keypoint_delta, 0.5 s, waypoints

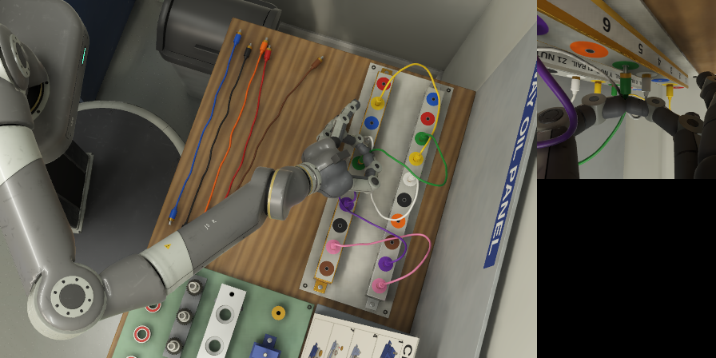R 206 1340 366, 71 56 42, -51 0 86, 0, tips 0 -12 157, 30 95 176, 0 7 161, -30 95 177. Base. Camera 1408, 0 97 23, 100 0 0

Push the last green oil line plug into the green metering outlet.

R489502492503499495498499503t500504498i500506497m500492495r500506497 B500500500
